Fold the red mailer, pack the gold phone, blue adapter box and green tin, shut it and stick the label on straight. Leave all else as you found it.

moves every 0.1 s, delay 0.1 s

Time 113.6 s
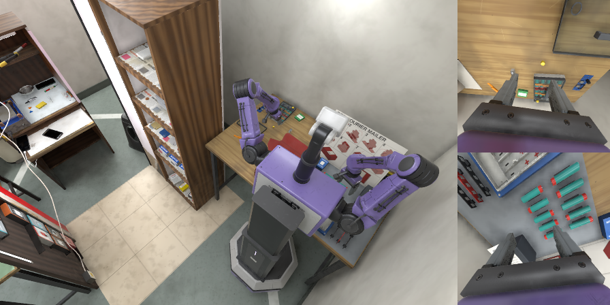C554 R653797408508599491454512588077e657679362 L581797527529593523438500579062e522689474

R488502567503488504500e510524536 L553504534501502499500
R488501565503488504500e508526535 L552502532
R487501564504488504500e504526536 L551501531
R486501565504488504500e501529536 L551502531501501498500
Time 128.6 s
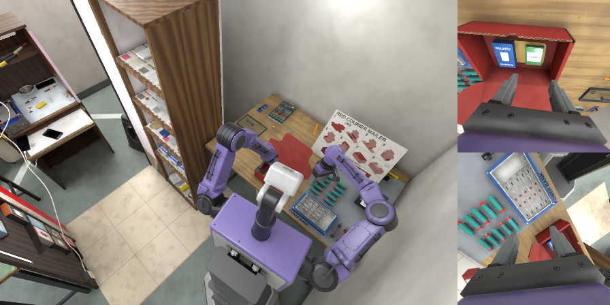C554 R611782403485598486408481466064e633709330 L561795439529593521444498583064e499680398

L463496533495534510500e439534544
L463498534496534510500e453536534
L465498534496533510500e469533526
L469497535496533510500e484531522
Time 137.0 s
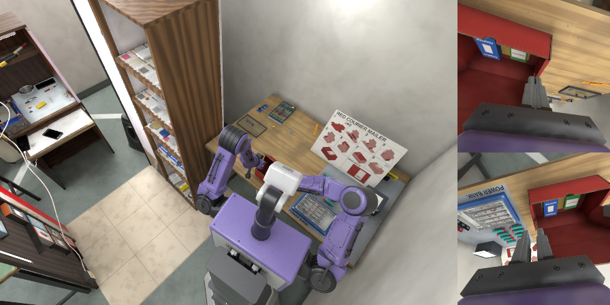C554 R575778399533588534432497573016e610685330 L549797443544580541427506568002e504678391

R491449516490499514500e517505493
R484463530490499514500e505513512
R478479540490499514500e493520529
R473497546491499513500e485527540
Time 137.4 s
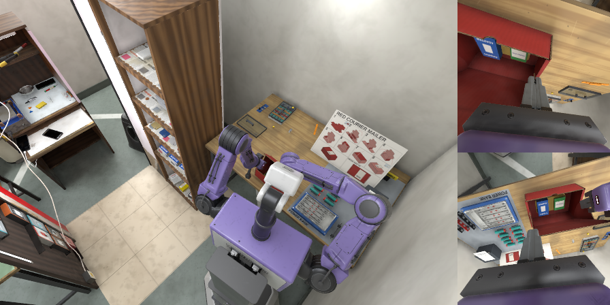C554 R572763403518595524432495573000e614687329 L549797443544580541427506568002e504677391

R472508545492499512500e481530541
R479513533495500509500
R490514517498500504500
R497512505501500500500
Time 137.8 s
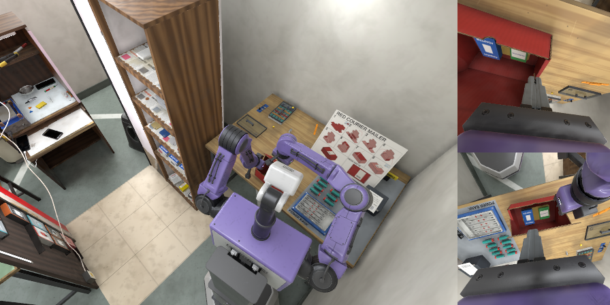C554 R563763418503599514432492573000e608696342 L548797443544580541427506568002e504677391

R499511500503500498500
R499508499
R498505500502500498500 L500502501499500501515
R500503501 L499501502499502502500
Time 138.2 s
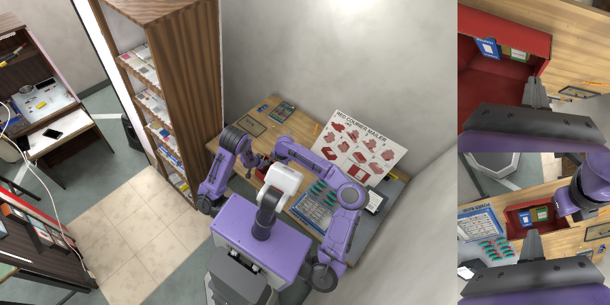C554 R562767419504599516432491573000e607697343 L548797443544580541427506568002e504678391

R500503501501500499500 L499499503499504504500
R499503500501500499500 L496493501500505504500
R498504499502500498500 L493486497501505504500
R497505498502500497500 L490482493501504503500
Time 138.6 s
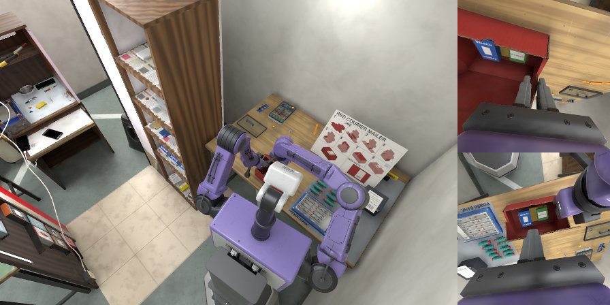C554 R561767419506598517432492573000e607696343 L548797443543582539429503570017e502677392

R497505498503500497500 L488480493501503502500
R496507496503500497500 L486481503501502501500
R496506497504500497500 L483484515
R496507496503500496500 L482487524
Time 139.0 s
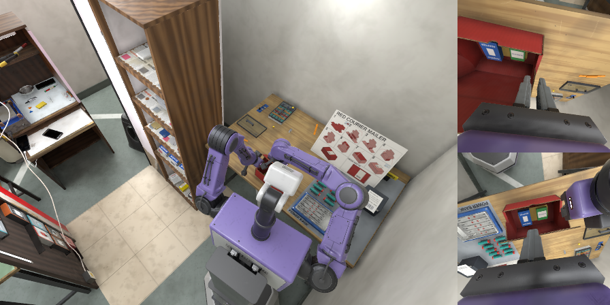C554 R560769417510597521432491572000e605694342 L543789442542582539432500574017e490672388

R496506497503500496500 L482488527
R497505498502500497500 L486491520500500500500
R498503499 L492495511
L497498504
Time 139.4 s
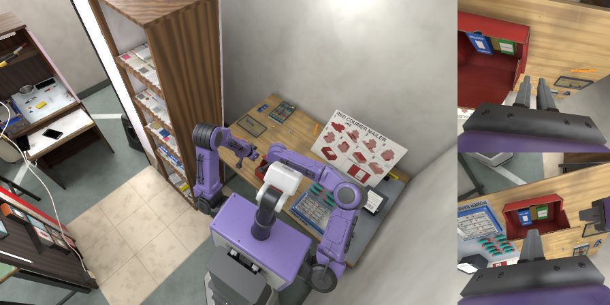C554 R559771416514596524431492572000e602692342 L537785450542582538433500574017e478673392

hold
hold
hold
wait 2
L501501500
